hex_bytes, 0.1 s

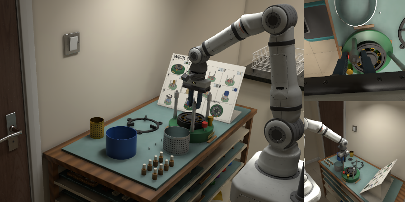R 214 622 1566, 0 100 1, -81 0 59, 28. Base. Camera 815, 2 36 93, 100 -5 0

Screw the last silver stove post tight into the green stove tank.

80380A7F98017F9527BE7800800800
